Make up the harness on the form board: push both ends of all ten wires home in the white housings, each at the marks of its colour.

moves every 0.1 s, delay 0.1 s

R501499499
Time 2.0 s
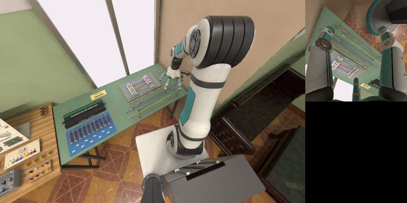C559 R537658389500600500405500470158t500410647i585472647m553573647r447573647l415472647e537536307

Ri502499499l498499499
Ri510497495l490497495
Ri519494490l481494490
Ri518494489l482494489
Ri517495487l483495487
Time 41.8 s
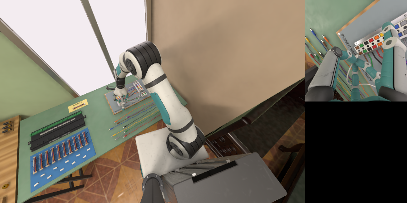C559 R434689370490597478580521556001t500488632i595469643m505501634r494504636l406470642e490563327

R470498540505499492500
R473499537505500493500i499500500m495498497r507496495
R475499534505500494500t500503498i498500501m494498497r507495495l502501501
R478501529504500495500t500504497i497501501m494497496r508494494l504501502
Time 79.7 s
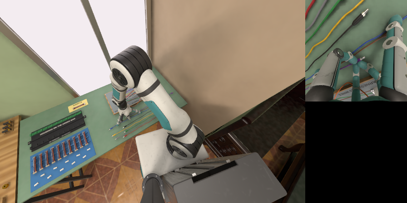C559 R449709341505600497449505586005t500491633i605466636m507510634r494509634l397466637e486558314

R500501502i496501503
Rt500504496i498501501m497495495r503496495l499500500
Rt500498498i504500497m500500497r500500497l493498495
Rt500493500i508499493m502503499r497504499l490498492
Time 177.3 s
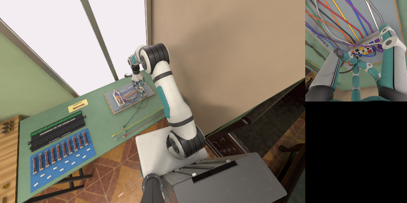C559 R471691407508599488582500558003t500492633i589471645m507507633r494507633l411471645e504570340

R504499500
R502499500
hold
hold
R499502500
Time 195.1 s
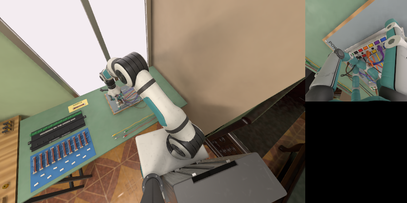C559 R428694373508599489582500558002t500493632i599467639m506506631r493508634l401468640e483570325

Rt500505496i497501502m497498498r505495495l503501502
Ri496502502r505494495l504501502
Rt500506495i496502503m497497497r506494494l504501503
R502502499i499500501r506493494l501500501
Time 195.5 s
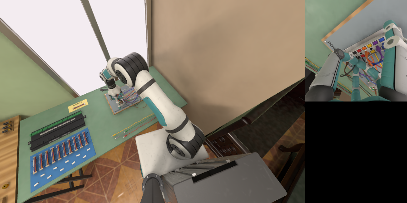C559 R428694373508599489582500558001t500493632i596469641m506506631r493508634l404469641e483570325

R502504499t500507495i503499499m496496497l497499499
R502506499t500507494i504498497m496496496r507492493l496499497
R502508499t500508494i504499497l496499497
R502510498t500508493m495495495
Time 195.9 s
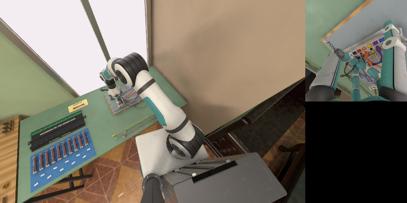C559 R428695373508599489582500558001t500493632i598468641m506506631r493509634l402468641e482571325

R502509498t500509493r507491492
R503510498
R503512498t500510493m494494495r508490492
R503513498
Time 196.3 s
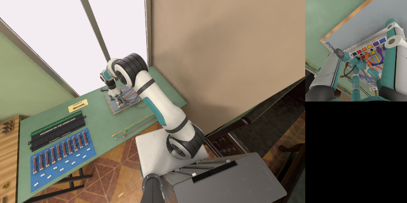C559 R427695374508599489582500558002t500493631i600468639m506506630r493509633l400467639e482571326

Rt500511492i499500501m494493494r509489491l501500501
hold
Rt500512491i498501501r509489490l502501501
Ri498501501m493492493r510488490l502501501
R503512498t500511492i499500500m494493494r509489491l500501500
R503511498t500504496i506498496m497498498r505494495l494498496
R503509498t500495500i511496492m502504501r500501498l489496492
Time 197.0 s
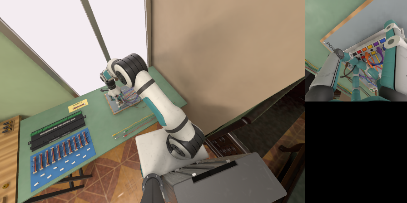C559 R427696374508599489582500558002t500493631i599468639m506506630r492509632l400468639e481571326

R503506498t500491502i511496492m504507503r498504500l487495490
R502503498t500491503i509497493m504507504r498505501
Ri506498495m503506503
R502497499t500499500m503505502
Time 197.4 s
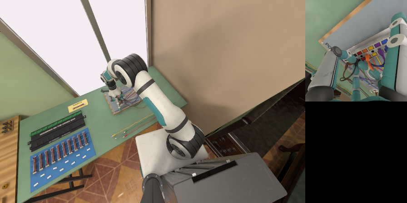C559 R428697373508599489582500558015t500484633i611464631m509512632r491513632l388463630e482571325

hold
Rm501502501r500499500
Rr500499500
R501495499m500500501
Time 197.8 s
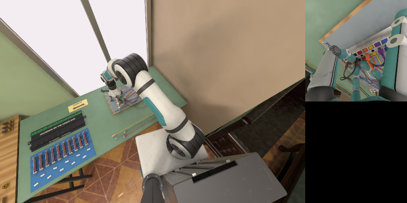C559 R428697373508599489582500558018t500484632i613463629m511515633r490513633l388463629e482571325

R502481499502500502500m499499500
R503466499505500504500
R507455498507502505500m499498499
R515456497508507505500
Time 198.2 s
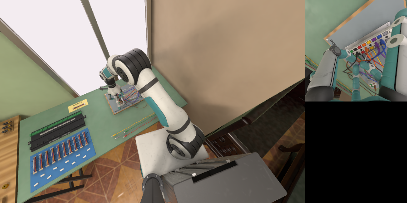C559 R429684372503600495582500557017t500484632i613463629m510514633r490513633l388463629e488560320

R536472495505517503500
R555490493502525501500
R563499492500529500500
R564501491500530499500
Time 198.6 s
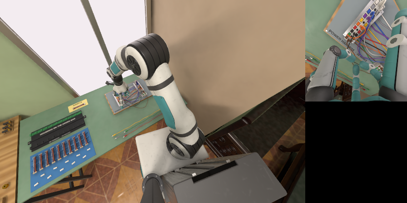C559 R449677370499600500596501526016t500484632i613463629m510513633r490513633l388463629e501547314

R564502490500531499500
R563502490500530500500
R563502491500530500500
R564502492500530499500
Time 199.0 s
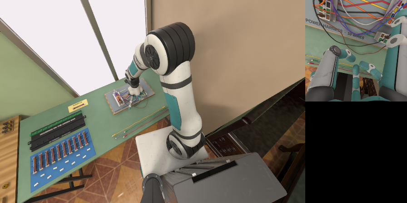C559 R477678367499600500598501480016t500484632i613463629m510513633r490513633l388463629e514540309

R564502492499530499500
R563503491500530499500
R562507491500528499500
R558513492500526499500
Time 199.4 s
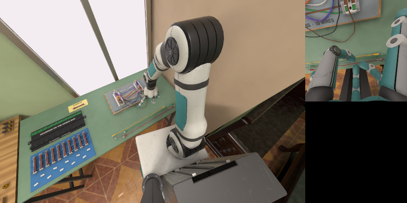C559 R504681363499600500579500439016t500484632i613463629m510513633r490513633l388463629e525536306

R549524494500521499500
R538533495500515499500
R527532497500511499500
R519525498500507499500
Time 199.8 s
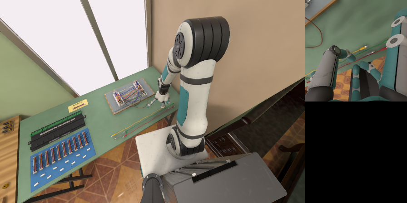C559 R521693361500600499561500421016t500484632i613463629m510513633r490513633l388463629e529540315

R510513498
hold
R501499499501500500500
hold
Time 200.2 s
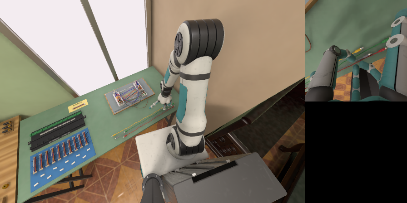C559 R524696361500600500559500419016t500484632i613463629m510513633r490513633l388463629e530541318

hold
R500510501496502498500
R500521501493503495500
R500526501492503495500
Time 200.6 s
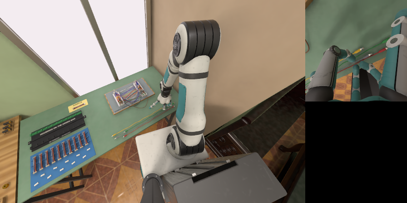C559 R523701361503600495557494418016t500484632i613463629m510513633r490513633l388463629e528545324

R500525500493503496500
R500519500496502497500
R500513499
hold
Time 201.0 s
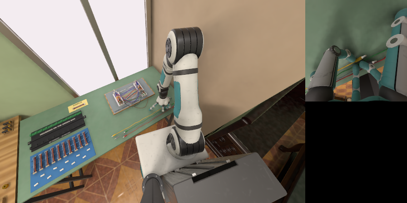C559 R523710361508599488554486417016t500485631i614463629m510513633r490513633l387463629e526552333

R501501499i501500499l499500499
Rt500502501i499500500m498497499r502497500l500501500
R501501499t500503501m497496499r503496500l500501500
Rt500503501m497496500r503496500l500500499
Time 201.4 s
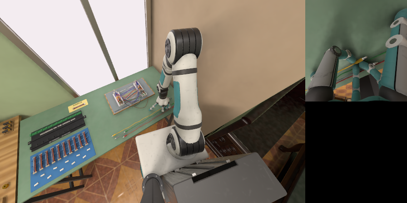C559 R523710361508599488554486417011t500487631i612464629m508511632r492511633l387464630e526553333

Rt500504501m497496500r503496500
Rt500504501m497496500r503496500
Rt500499501m500500499r504495500
Rt500501500m499498499r502499499
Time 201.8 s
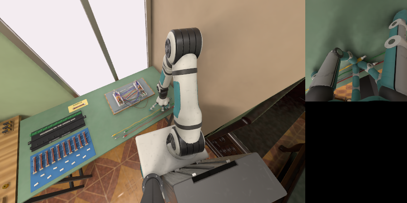C559 R523710361508599488554486417005t500490633i612464630m507509634r494507634l388464630e526552333

Rt500503498i500499500m497496497r503497496l500499500
Rt500504498i498501502l502500502
Ri496501503l503501503
Ri495501504l505501504
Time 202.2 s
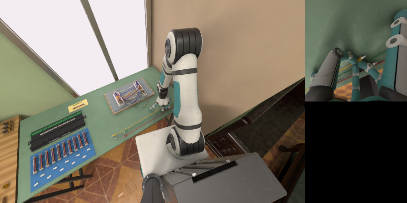C559 R523710361507599488554486417004t500490632i612464630m507509633r494507633l388464630e526552333

Ri494502505
hold
R500493499501497501500l506502505
R498477500503492502500
R494462503505486504500t500504497i494501505r503497497l506502505
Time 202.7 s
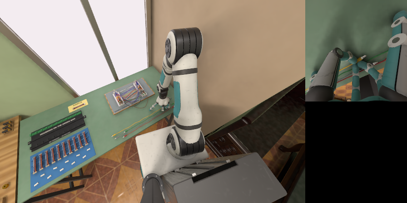C559 R523707361507599490557488419004t500490633i608465633m507509633r494507633l392465633e526549328

R490453505506480506500i494502505m496496496l506502504
R485459507506474508500t500505496i494502504m496495496r504496496l506502504
R481473510506469509500l506502504
R479486511505466509500t500506496i496501502m495494495r504495496l506502504
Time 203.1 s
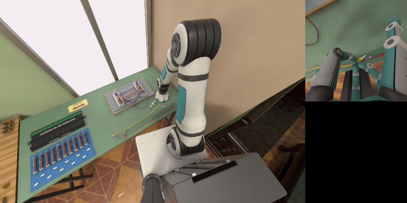C559 R517690365499600500581501441004t500490632i601467639m507509633r494507633l399467638e528539314

R478493512503466509500t500506495i494502504r505495495l507502504
R478497512502466509500t500507495i493502504l506502503
R477498513501465509500i493502504l505501503
R477497513500464510500r505495495l504501502
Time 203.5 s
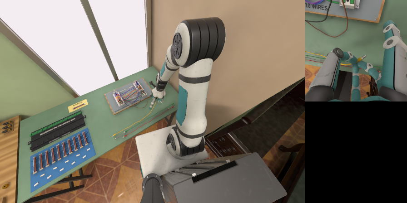C559 R507687370485599500598515489004t500491632i594469643m507509633r494507633l406470643e528540316

R476497513498463510500i496501502
R476499514497464510500
R476506515495466508500
R479514515494472506500l501500501
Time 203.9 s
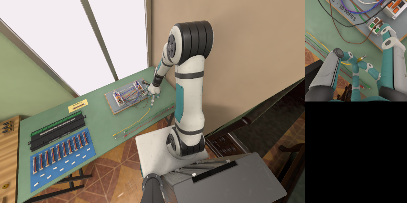C559 R495687376475596485587529540003t500491632i590471645m507509633r494507633l410471645e524547327

R485523513495484502500
R492529510496495499500
R496529507496499498500
R497524506497500498500
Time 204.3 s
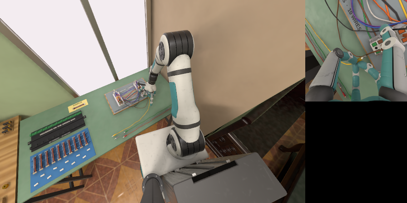C559 R489698380478594472577534554003t500491632i590471645m507509633r494507633l410471645e519560338

R499513503
R500503500
hold
hold
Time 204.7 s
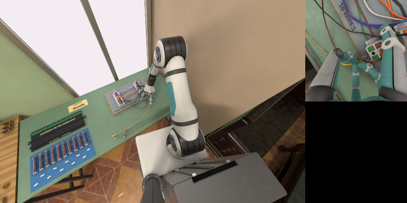C559 R488703382479593471577534554003t500491632i590471645m507509633r494507633l411471645e518563341

R500500504
R498501507
R497499505
R497494502
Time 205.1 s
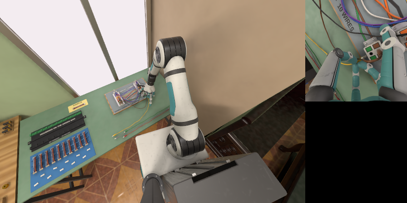C559 R488703383479593471577534554003t500491632i590471645m506509633r494507633l411471645e518564342

R497491502
R498492503
R498493504
R498492505
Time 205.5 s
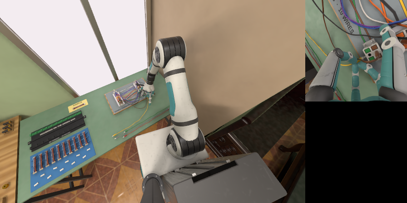C559 R487701384480593470577534554004t500491633i590471645m505510635r493506633l411471645e517563341

R498492506m497491493r506495495
R499493507
R499494507
R499495505t500507495m497493495r505496496
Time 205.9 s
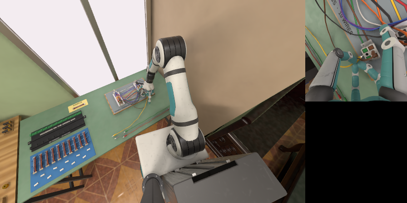C559 R486698386480593471577534554003t500490633i589471645m506507633r493506633l411471645e518563340

R499496505t500506495i499501500m497497497r505497496
R499497505
R500497505
R500498504i501500500
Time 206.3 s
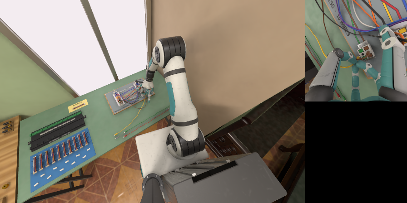C559 R485697389479593471577534554002t500491633i588471645m505505631r493507633l411471645e517563341

R499499504
R500497503
R504485495502500498500
R509471486504500496500
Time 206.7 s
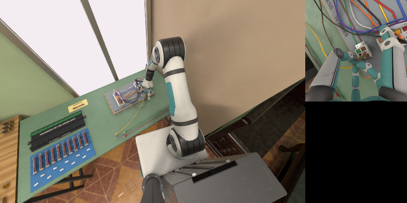C559 R485696390480594471577533554002t500491633i588471646m505505631r493507634l411471645e518562339

R511461481506500495500
R509460484507500494500
R498465502508500492500t500506496m497498498r506494495
R486472521509500491500t500506495
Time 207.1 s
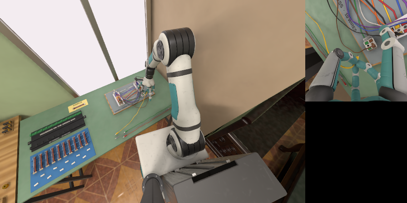C559 R488680385488597481580521557001t500491633i589471646m505505631r493507634l411471645e519548326

R476484536508500492500m496497497r507494494
R472495543506500494500t500504496m497498498r506495495
R471501546505501495500t500505496
R472505543505501495500
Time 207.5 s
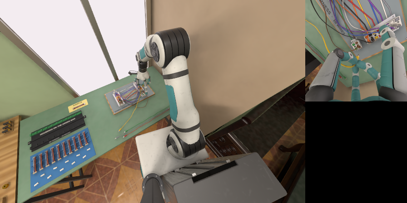C559 R478675401499600491581506558001t500492632i589471646m505505631r493507634l411471645e511555331

R481519529501500495500
R490534513497499495500t500506495m496497497r506494494
R494536502496500496500
R494529496497500498500
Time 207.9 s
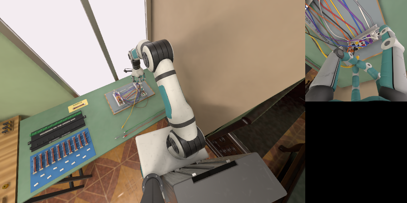C559 R470685412507599490582500558001t500492632i589471646m505505631r493507634l411471645e504570341

R496515496499500499500
R499504498
R501499499
hold
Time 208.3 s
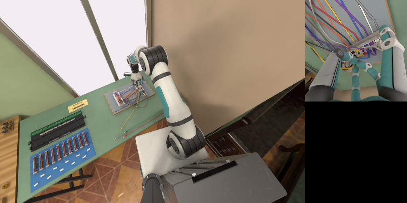C559 R469691411509599488582500558001t500492632i589471646m505505631r493507634l411471645e502573342

hold
R501502499
R501505498
R501506498
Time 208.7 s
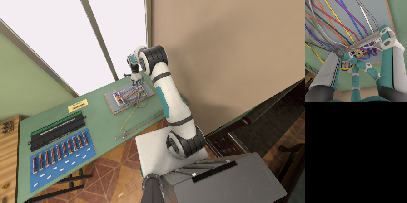C559 R469693410509599488582500558001t500492632i589471646m505505631r493507634l411471645e502574342

R501506499
R501504501
R501504503
R502503504
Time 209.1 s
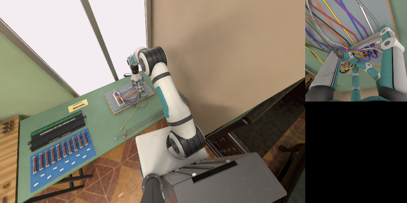C559 R468694411508599489582500558001t500492632i589471646m505505631r493507634l411471645e502575343

R502503504
hold
hold
hold
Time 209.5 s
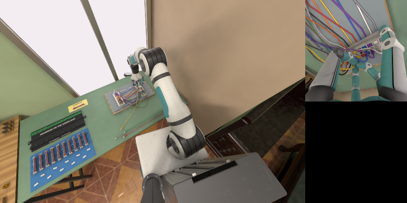C559 R468694413508599489582500558001t500492632i589471646m505505631r493507634l411471645e502576344

R501504499
R501506499t500511491i503499498m493493493r509489489l497499498
R501508499t500517485i504499498m490488488r513485483
R502510498t500518483i502499499m489487486r514483481l499500499
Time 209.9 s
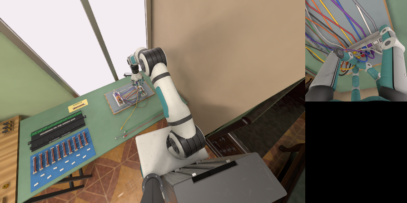C559 R468694413508599489582500558001t500492632i591471644m505505631r493508634l409470644e502576344

R502512498i499500500m489487485
R502514498t500518482l502501501
R502512498
R503514497
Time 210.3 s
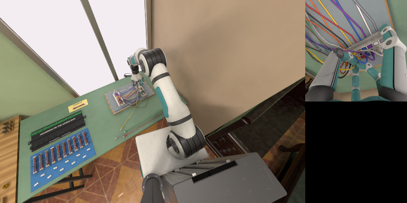C559 R468696413508599489582499558002t500492631i590471644m505506630r493508634l410471645e501577345

hold
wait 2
R503512498t500516486i502499500m490488489r513484483l498499499
R503510498t500507493i511496494m495495495r507492490l489497494
R503508497t500496500i514496492m502504501r500502497l483495490
